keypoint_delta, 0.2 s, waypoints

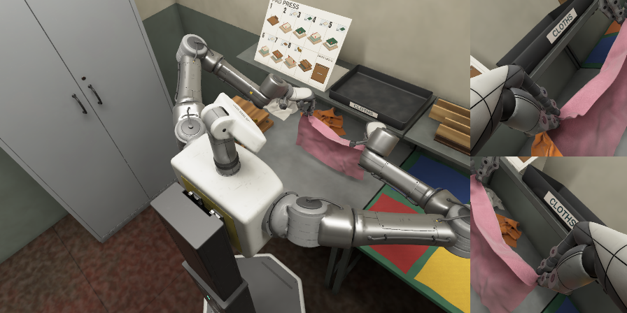R 382 989 843, 6 98 21, 25 -22 94, 0, tips 17 40 135, 26 51 135, 9 52 136, -11 47 60. L 185 988 1047, 20 98 6, -95 21 -22, 0, tips 17 -42 135, 26 -56 136, 4 -52 135, -12 -47 60. Base. Camera 2050, -10 76 64, 99 14 0

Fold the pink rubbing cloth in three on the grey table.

R509515490506497518506493517t503524491i496490496m497490494r500499500 L490515510517498504524492507t503475491i497512495m501510495r500501500 B500500500
